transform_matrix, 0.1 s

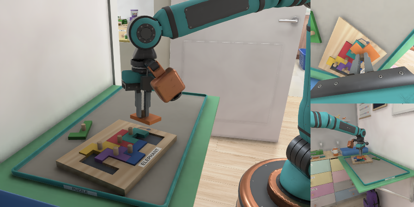R 679 209 94, 2 9 -100, -90 -42 -6, 12. Camera 579 888 416, 8 -91 -40, -100 -9 0
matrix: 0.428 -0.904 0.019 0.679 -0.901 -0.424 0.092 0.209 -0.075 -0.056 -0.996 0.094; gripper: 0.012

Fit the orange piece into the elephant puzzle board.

matrix: 0.564 -0.826 0.019 0.667 -0.822 -0.559 0.103 0.237 -0.074 -0.074 -0.995 0.089; gripper: 0.000
